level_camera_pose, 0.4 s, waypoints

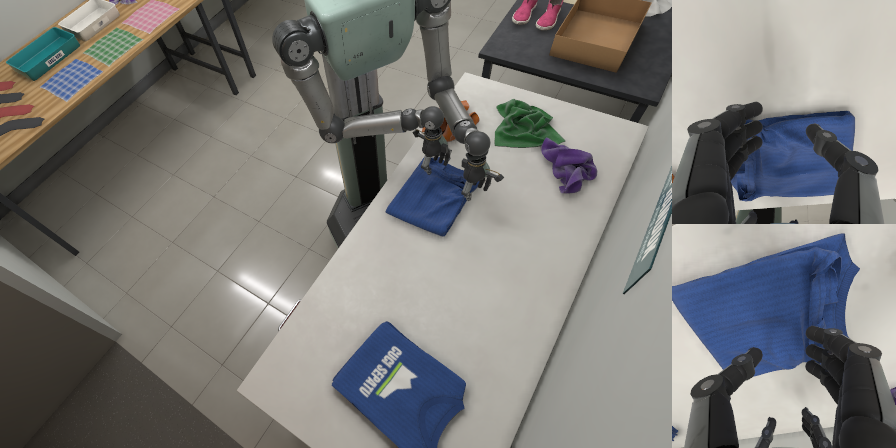R 190 1321 1057, 8 99 -6, 70 -1 71, 50, tips 0 -35 145, 23 33 147, 0 33 147, -23 33 147. L 316 1325 929, 7 99 -7, -69 0 -72, 51, tips 0 35 145, 23 -33 147, 0 -33 146, -23 -33 147. Base. Camera 2266, -12 84 53, 99 14 0
R548830514508599494570499571050t500500500i500500500m500500500r500500500 L579831482507599493431500428051t500500500i500500500m500500500r500500500 B500500500

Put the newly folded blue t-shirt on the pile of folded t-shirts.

R547830515508599493570499571050r500500499 L578830483508599492431500428051m500500501r500499500 B516507475
